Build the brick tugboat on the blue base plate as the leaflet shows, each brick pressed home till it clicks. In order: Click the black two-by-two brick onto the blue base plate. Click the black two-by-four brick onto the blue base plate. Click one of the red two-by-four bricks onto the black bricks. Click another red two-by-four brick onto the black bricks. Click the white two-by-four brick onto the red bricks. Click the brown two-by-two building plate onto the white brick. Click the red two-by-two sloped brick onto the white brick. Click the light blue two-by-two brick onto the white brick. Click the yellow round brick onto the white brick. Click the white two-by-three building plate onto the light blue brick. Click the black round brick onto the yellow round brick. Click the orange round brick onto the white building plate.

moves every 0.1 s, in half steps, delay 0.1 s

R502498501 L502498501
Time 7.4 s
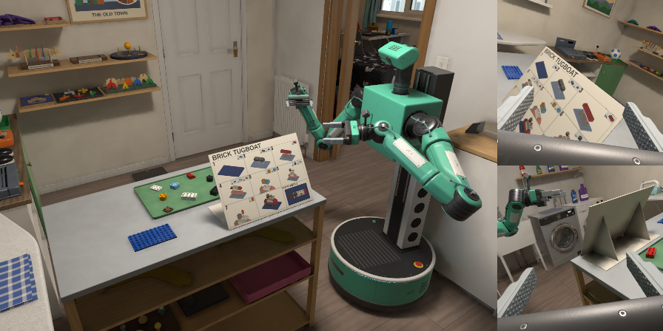C527 R563659724494507400400501506110e614735789 L569643598402507516515486598110e679680527

R502496501 L502496501
R502492501e500492500 L502490501e497494501
R502484501e501484498 L502484501e500486500
R502476501e501478498 L504476501e500478500
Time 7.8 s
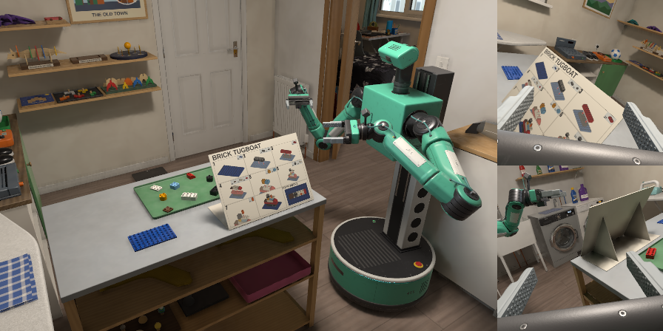C527 R563657724494507400400502506110e614733789 L569642598402507516515486598110e679678527

R504470501e500470500 L504470501e500472500
R502462501e500464500 L502462501e498464499
R502456501e498458499 L502456501e497460501
R502450501e495454502 L502450501e496456500
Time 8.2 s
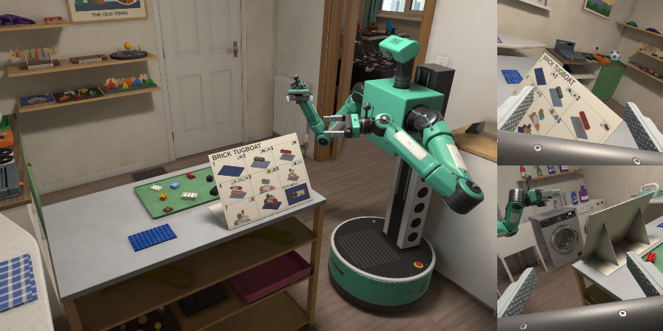C527 R563649724494507400400502506110e613725789 L569634598402507516515486598110e679671527

R502446501e492452503 L502446501e494454500
R502450501e493454502 L502448501e496456500
R502456501e498458499 L504456501e497460501
R502460501e501460498 L504460501e500462500
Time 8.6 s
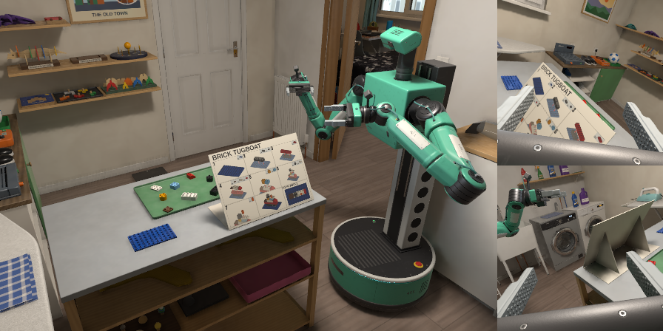C527 R563638724494507400400502506110e612715790 L569623598402507516515486598110e678661527

R504458501e501460498 L502458501e498460499
R504456501e498458499 L502456501e497460501
R502458501e500460500 L502458501e499460502
R502458501e500458500 L502458501e498460499
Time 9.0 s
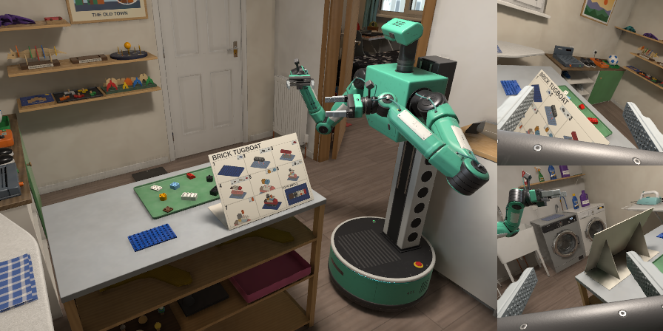C527 R563629724494507400400502506110e612706790 L569614598402507516515486598110e678652527

R502460501e501460498 L502458501e500460500
R502456501e498458499 L504456501e497460501
R502456501e498458499 L504456501e497460501
R502458501e501460498 L502458501e499460502
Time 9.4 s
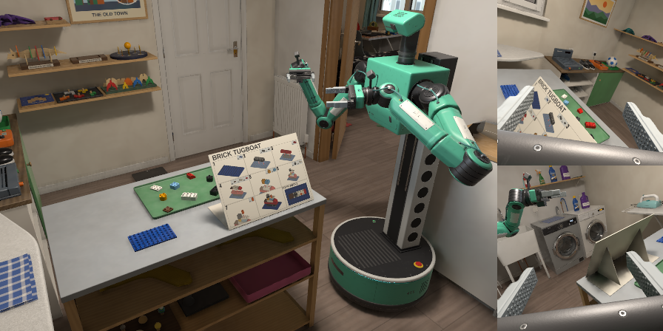C527 R563620724494507400400502506110e612697790 L569605598402507516515486598110e678643527

R502458501e501458498 L502456501e500460500
R504454501e498456499 L502454501e497458501
R504456501e498458499 L504456501e497458501
R502458501e500460500 L504458501e500460500
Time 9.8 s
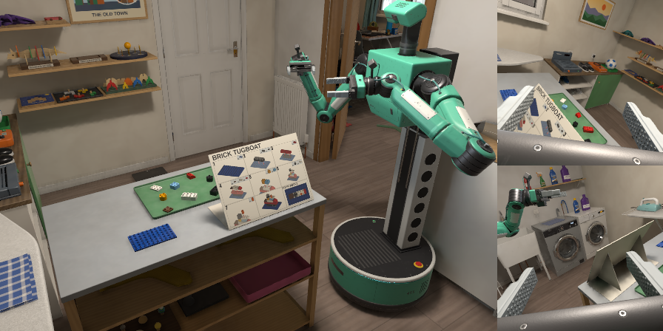C527 R563611724494507400400502506110e612688790 L569596598402507516515486598110e678633527

R502458501e498458499 L502456501e497460501
R502458501e500458500 L502458501e497460501
R502458501e500458500 L502458501e497460501
R504456501e498458499 L504456501e497460501
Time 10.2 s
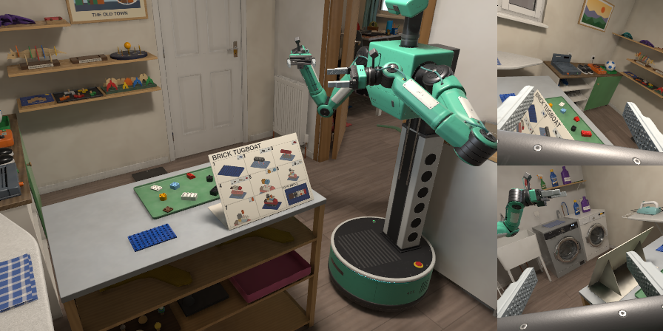C527 R563602724494507400400502506110e612679790 L569587598402507516515486598110e678624527

R504458501e499460497 L504458501e500460500
R502460501e501460498 L504460501e500462500
R502456501e498458499 L502456501e497460501
R502456501e498458499 L502456501e497460501
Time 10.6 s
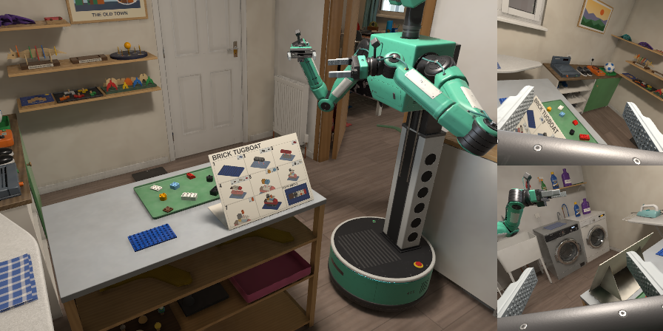C527 R563593724494507400400502506110e612670790 L569578598402507516515486598110e678615527

R502458501e500458500 L502458501e498460499
R504456501e498458499 L504456501e497460501
R504456501e498458499 L504454501e497458501
R504458501e500460500 L504458501e500460500
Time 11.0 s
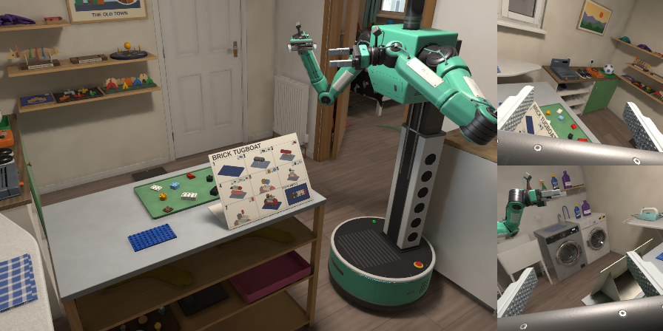C527 R563584724494507400400502506110e612661790 L569569598402507516515486598110e678606527

R502460501e500460500 L502460501e500462500
R502462501e501460498 L502462501e499464502
R502466501e506464496 L502466501e502464501
R504474501e507472494 L504474501e504470501
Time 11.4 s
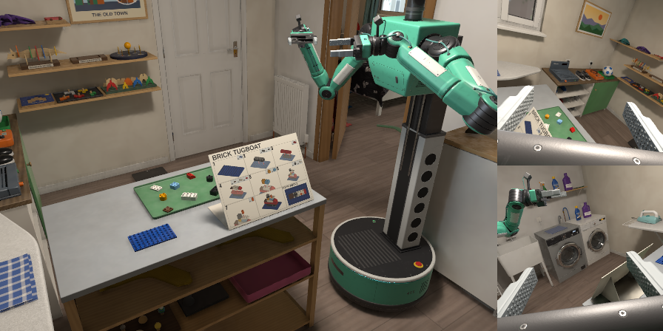C527 R563576724494507400400502506110e613652789 L569561598402507516515486598110e679598527

R504482501e503482497 L504480501e502482501
R502490501e498490499
hold
hold
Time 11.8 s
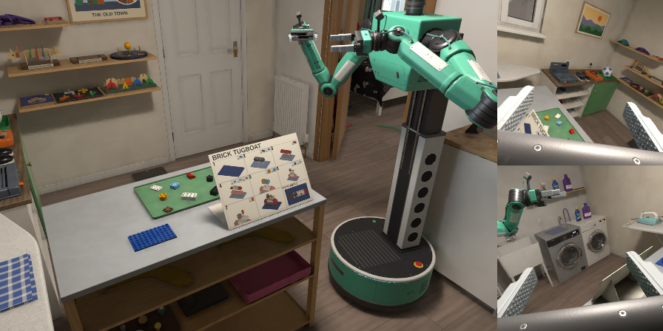C527 R563574724494507400400502506110e614650789 L569559598402507516515486598110e679595527

hold
hold
hold
B500502498
B499506494
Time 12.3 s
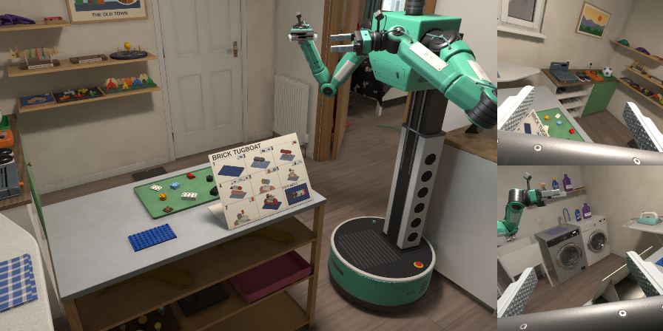C527 R563574724494507400400502507110e614650789 L569559598402507516515486598110e679595527

B498511489
B498516484
B498520480
L504498495 B497524475
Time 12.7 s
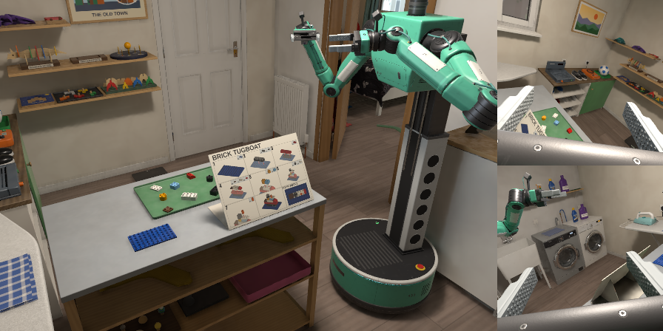C527 R567574724489507401401502511110e621650786 L568558598402507521519486597110e674595522

B496528471
B496532467
B496536463
B495541458
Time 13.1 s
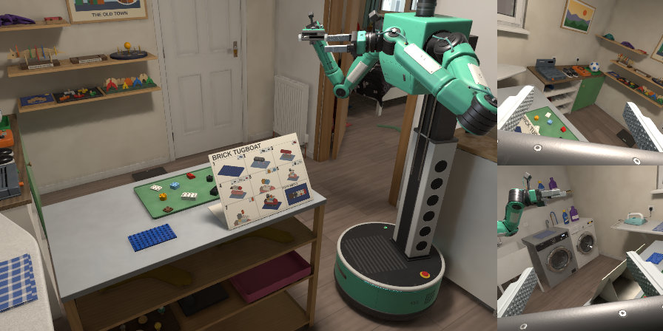C527 R577574723479507402402502521110e637650779 L564558597405507530529486595110e663595511

B495545454
B495548451
B495551448
B495554445
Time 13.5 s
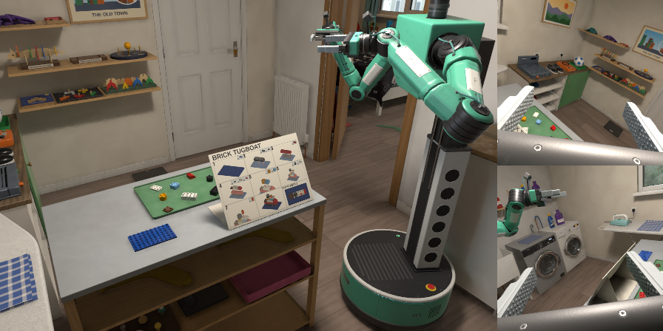C527 R591574719465507407406502535110e658650766 L560558597410507544543486589110e645595497

R503498499 B494557441
B494560438
B494563435
B494565433
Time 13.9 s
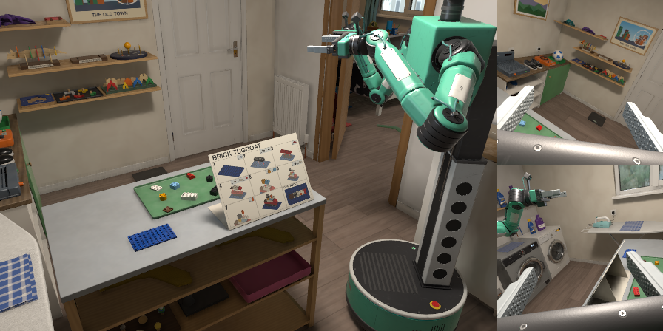C527 R607574712448507415414502552110e682650746 L554558597420507560558486580110e619595484

B494567431
B494569430
B494571428
B494573426
